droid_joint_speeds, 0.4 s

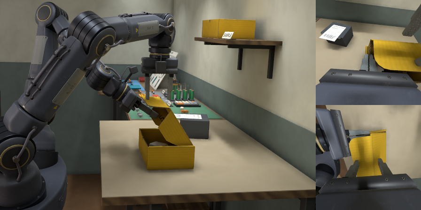R joints -27 42 25 60 -30 97 -40, 468 43 202, 0 0 -100, 100 -2 0, 58. L joints -18 9 11 132 -106 37 110, 466 122 124, 83 0 -56, 1 -100 1, 2. Torso joints 389. Base. Camera 287 -1143 404, 15 97 -19, 99 -14 3

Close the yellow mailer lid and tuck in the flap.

[0.03, -0.02, 0.01, 0.09, 0.00, -0.06, -0.05, 0.50, 0.00, 0.00, 0.00, 0.00, -0.01, 0.00, 0.01, 0.83, 0.000, 0.000, 0.000, 0.000]
